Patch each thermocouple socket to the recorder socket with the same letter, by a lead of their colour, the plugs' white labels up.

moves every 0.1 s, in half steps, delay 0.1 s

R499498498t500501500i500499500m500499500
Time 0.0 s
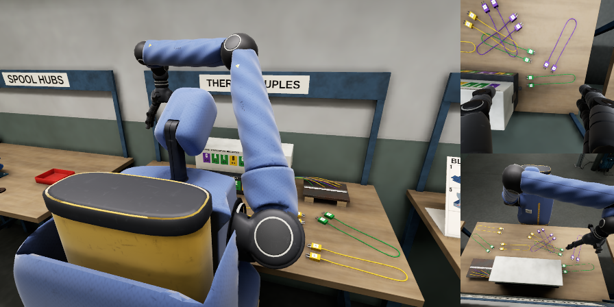C523 R424586539500600500404500529152t500408677i515590678m485590678e507506465

Rt500509500i500491500m500491500
Rt500512500i500488500m500488500
Rt500511499i500489499m500489499
Rt500508499i500490499m500490499
Rt500507500i500489500m500489500
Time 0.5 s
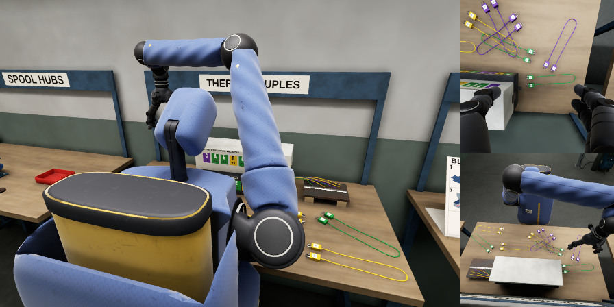C523 R424586539500600500404500529136t500420677i515578678m485578678e507507465

Rt500506500i500488500m500488500
Rt500506500i500488500m500488500
Rt500507500i500488500m500488500
Rt500508500i500488500m500488500
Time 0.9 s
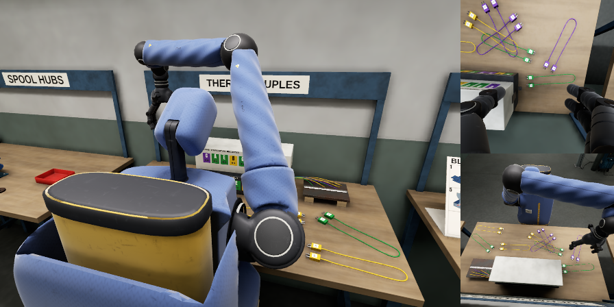C523 R424586539500600500404500529113t500428677i515564678m485564678e507507465

R500496494t500508500i500488500m500488500
Rt500509500i500488500m500488500
Rt500509500i500488500m500488500
Rt500510500i500488500m500488500
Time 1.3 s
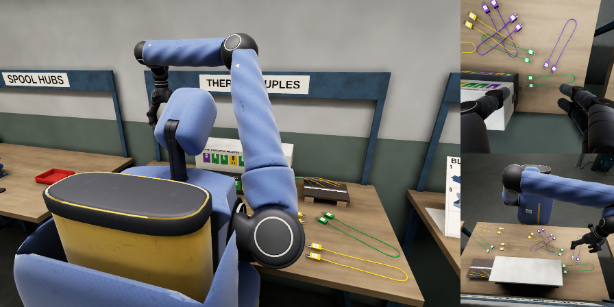C523 R424586539500600500404500529090t500438677i515550678m485550678e507506465

Rt500510500i500488500m500488500
Rt500510500i500488500m500488500
R499496498t500512500i500488500m500488500
R499490498t500512500i500495500m500495500e498494501
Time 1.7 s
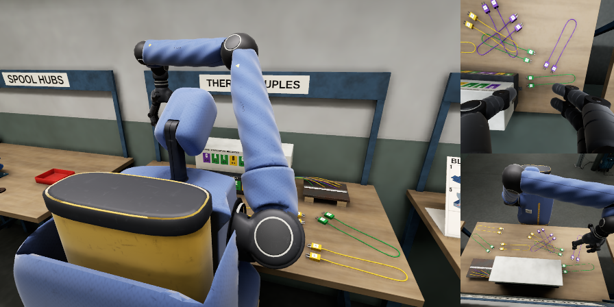C523 R424586539500600500404500529063t500450677i515536678m485536678e507506465

R499482498t500512500i500495500m500495500e499486503
R499472496t500512500e500478504
R499466496t500503499i500496499m500496499e500472504
R499460498t500513496i500488497m500488497e499464503
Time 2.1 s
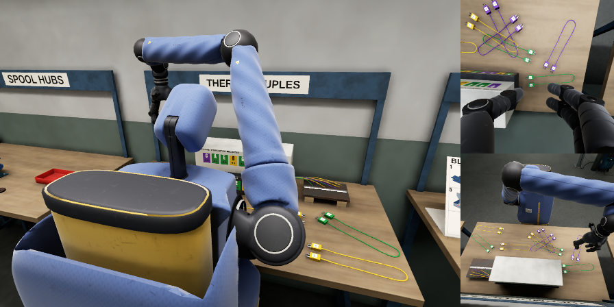C523 R424582539500600500404500529041t500465677i515528678m485528678e507503465

R501454497t500503500i500499500m500499500e498460501
R501446497t500512497i500494498m500494498e495456498
R499446498t500499502i500506502m500506502e493456498
R499448498e494458500
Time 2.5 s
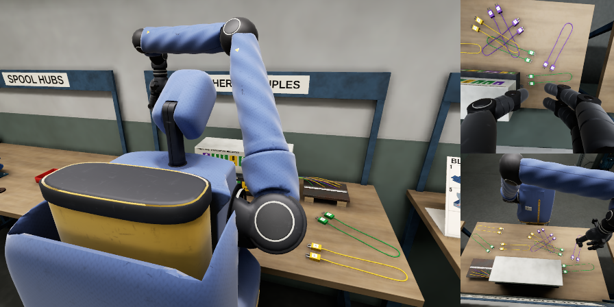C523 R425573539500600500404500529027t500473675i515522677m485522677e507494464

R499454496e497460503
R499458496e500460504
R499454498e499458503
R501454497e499460503
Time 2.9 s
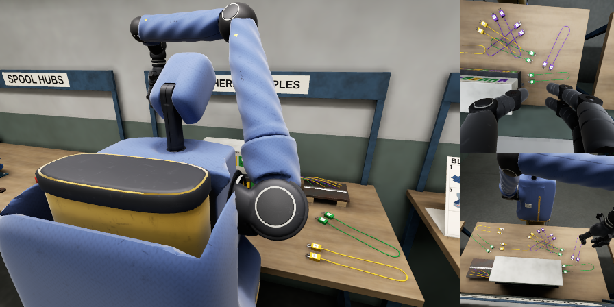C523 R424563539500600500404500529032t500472677i515527678m485527678e506485464

R500454496e499460503
R499458496e500460504
R499454498e499458503
R499452498e497458503
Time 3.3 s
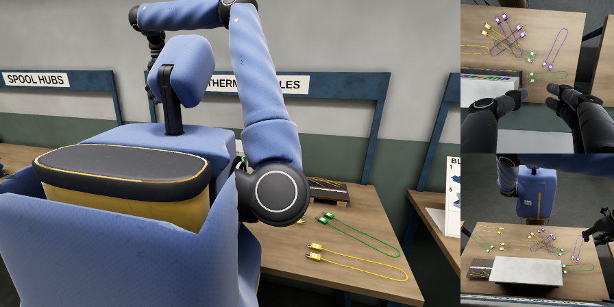C523 R424554539500600500404500529033t500472677i515527678m485527678e506476464

R499452496e499458503
R499454496e499460503
R501456497e499462503
R501458497e499462503
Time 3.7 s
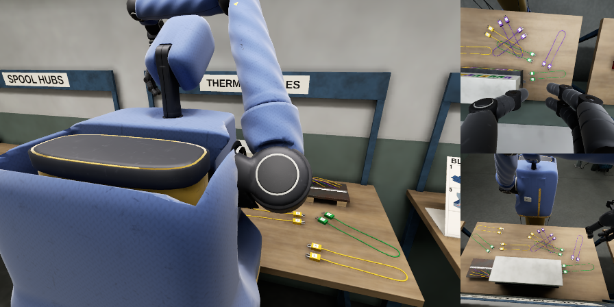C523 R424544539500600500404500529033t500472677i515527678m485527678e506466464

R499458498e500462504
R499456496e500460504
R499452496e499458503
R500452496e496458501
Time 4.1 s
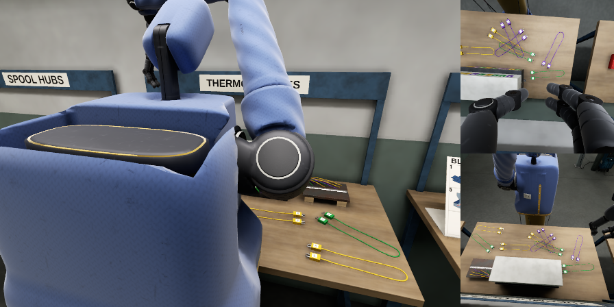C523 R424536539500600500404500529033t500472677i515527678m485527678e506457464

R501456497e499462503
R499458498e497462503
R499456498e497462503
R499456496e499462503
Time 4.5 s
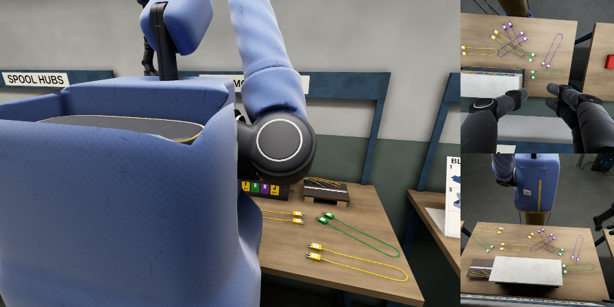C523 R424527539500600500404500529033t500472677i515527678m485527678e506448464

R499458496e500462504
R499454496e499460503
R501456497e500462504
R501456497e500462504
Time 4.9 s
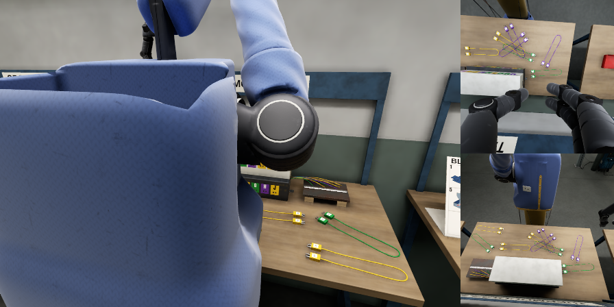C523 R424518539500600500404500529033t500472677i515527678m485527678e506439464

R499456496e497460503
R499456496e499460503
R499462496e502464506
R501470497e504468509
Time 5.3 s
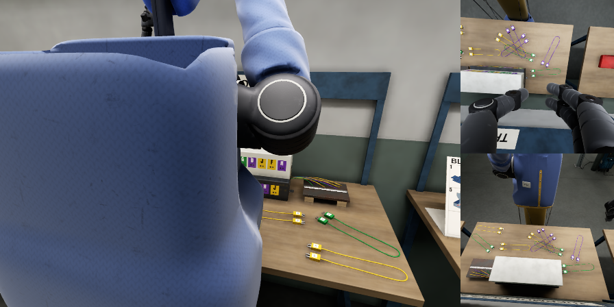C523 R424509539500600500404500529033t500472677i515527678m485527678e507430464

R501476497e503476507
R499486498e500490504
hold
hold
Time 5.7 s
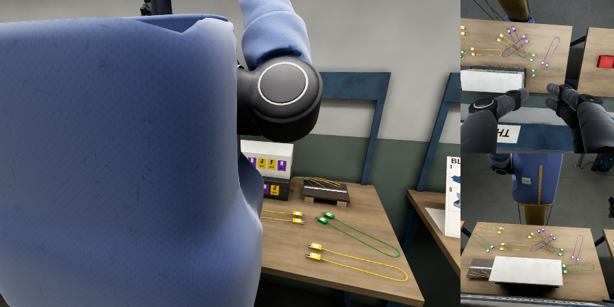C523 R424504539500600500404500529033t500472677i515527678m485527678e507425465

hold
B498503500
B493509500
B487518500
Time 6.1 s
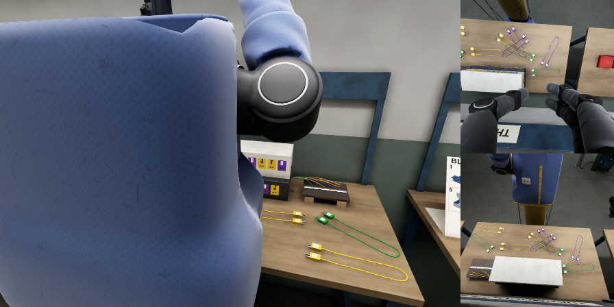C523 R424504539500600500404500529033t500472677i515527678m485527678e507425465

B481527500
B475535500
B469542499
B465548499
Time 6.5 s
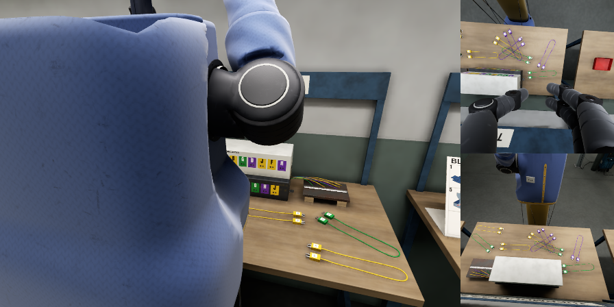C523 R412504534500600500404500529033t500472677i515527678m485527678e494425460

B462552500
B461554500
B459556500
B460555500
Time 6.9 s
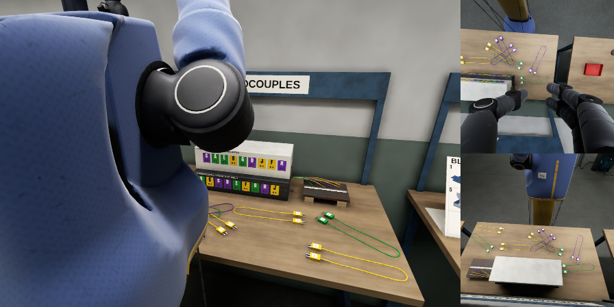C523 R387504525500600500404500529033t500472677i515527678m485527678e470425451

B460555500
B464551499
B466547499
B471540500
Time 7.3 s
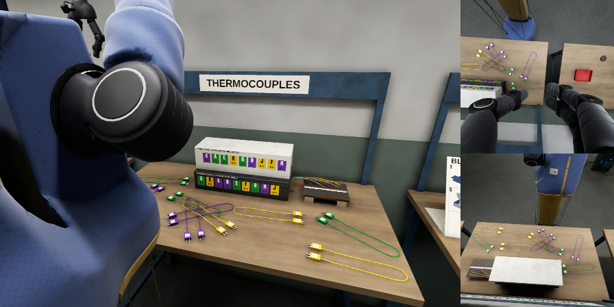C523 R360504516500600500404500529033t500472677i515527678m485527678e444425442

B475534500
B481526500
B487518500
hold
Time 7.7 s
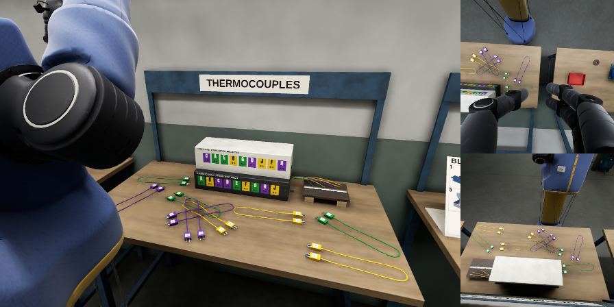C523 R343504510500600500404500529033t500472677i515527678m485527678e427425436

hold
hold
hold
hold
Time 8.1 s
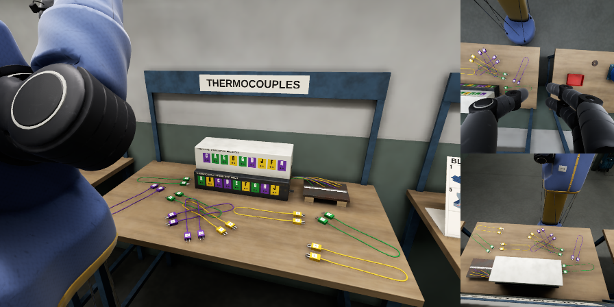C523 R342504510500600500404500529033t500472677i515527678m485527678e425425435

hold
hold
hold
hold
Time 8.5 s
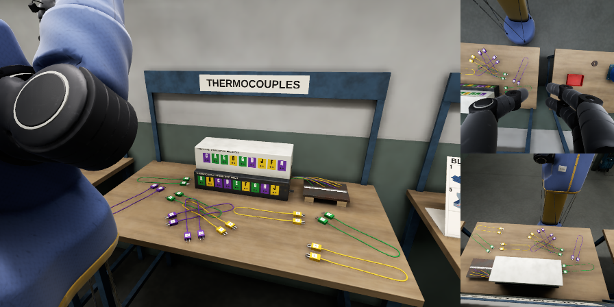C523 R341504509500600500404500529033t500472677i515527678m485527678e424425435

hold
hold
E495499
E478497
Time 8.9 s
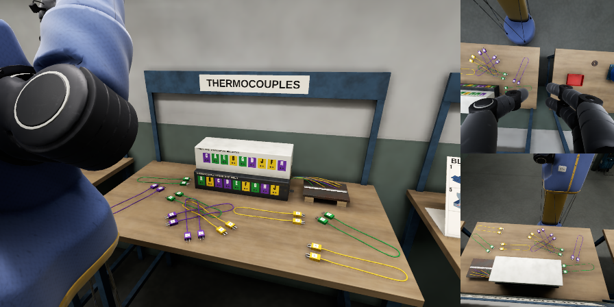C523 R342504510500600500404500529033t500472677i515527678m485527678e424425435

E456494
E444493
E453494
hold
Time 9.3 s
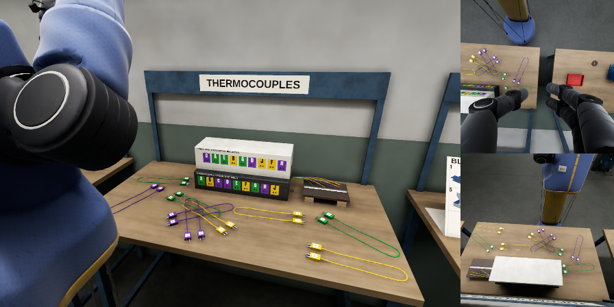C523 R342504510500600500404500529033t500472677i515527678m485527678e424425435

hold
hold
hold
hold
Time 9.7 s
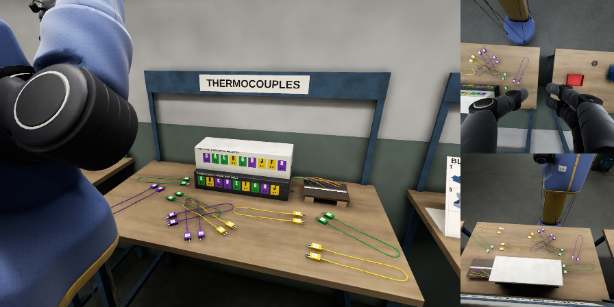C523 R342504510500600500404500529033t500472677i515527678m485527678e424425435

hold
R511502495e511494495
R529508492e527484486
R552518488500504500500e553474478
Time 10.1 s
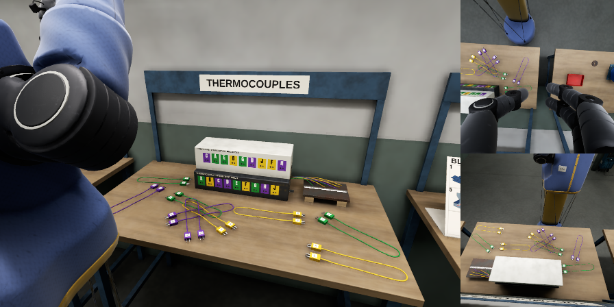C523 R342505510500600500404500529033t500472677i515527678m485527678e425424435

R575524485501508502500e573466469
R600534482501512502500e595466465
R613538477501514502500e611484481
R621542477500516500500e624504499
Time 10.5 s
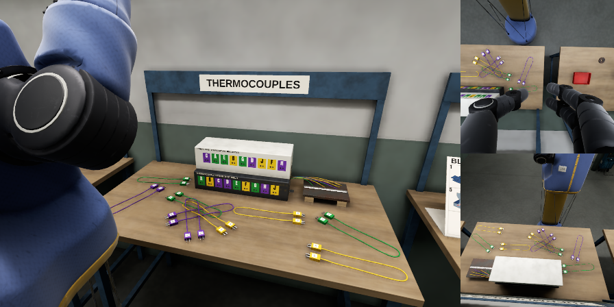C523 R357510507500600500406500534033t500472677i515527678m485527678e439417428

R620544480500518500500e624516504
R614542482500520500500e616518500
R614542479500520500500e613520495
R613542477500522500500e608522491
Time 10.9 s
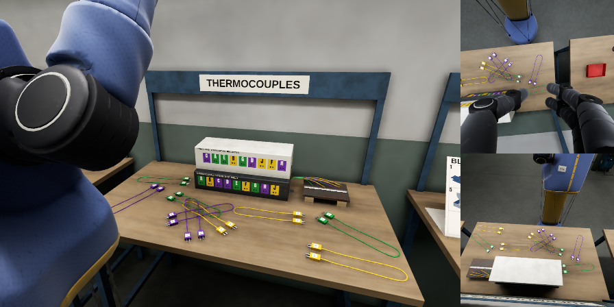C523 R383520503499600501411499546033t500472677i515527678m485527678e466419427

R613542477501522497500e603524487
R613542480501522497500e596526484
R614542482499524498500e597528479
R614542482500526500500e595530476
